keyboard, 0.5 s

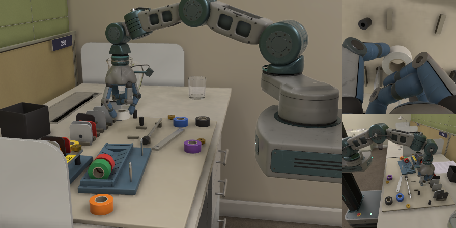R -170 400 1378, 0 100 -4, -77 -3 -64, 47, tips 0 -33 158, -18 0 123, 0 33 158, 22 0 94. Base. Camera 480, 0 29 96, 100 1 0

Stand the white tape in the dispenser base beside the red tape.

> r6 s111 k13 e14 l1 x14
